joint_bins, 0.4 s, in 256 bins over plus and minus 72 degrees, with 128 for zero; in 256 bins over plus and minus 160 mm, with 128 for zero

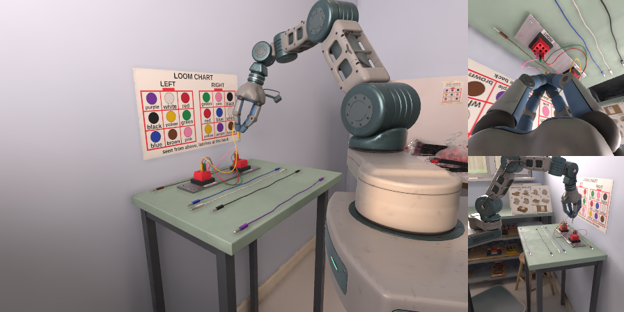R joints 91 -34 28 76 -44 62 -75, 418 -467 1026, 33 9 -94, 46 86 24, 0, tips 0 -8 160, 11 0 160, 0 10 160, -11 0 160. Torso joints 578. Base. Camera 239 434 1120, 22 -95 -22, -98 -22 -4

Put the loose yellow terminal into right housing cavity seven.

143 102 120 157 163 99 98 0 128 128 128 128 128 128 128 128 128 128 128 128 128 128 128 128
